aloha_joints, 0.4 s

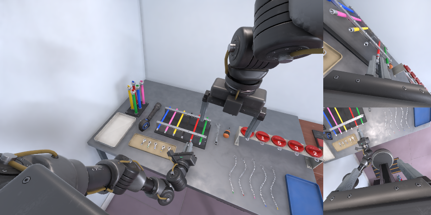R joints 142 -10 -130 99 -31 43 -156, 456 28 470, 0 0 -100, 0 -100 0, 110. L joints 33 8 -104 49 71 -37 -87, 621 146 74, 99 10 -9, 13 -82 56, 9. Torso joints 914. Camera 123 40 795, 64 35 -68, 48 -88 0
[0.580, 0.138, -1.814, 0.851, 1.239, -0.645, -1.510, 0.08, 2.482, -0.182, -2.273, 1.729, -0.543, 0.758, -2.719, 1.00, 0.914]

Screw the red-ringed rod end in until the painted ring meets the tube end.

[0.677, 0.125, -2.097, 0.828, 1.262, -0.871, -2.358, 0.06, 2.481, -0.184, -2.273, 1.729, -0.543, 0.758, -2.719, 1.00, 0.914]
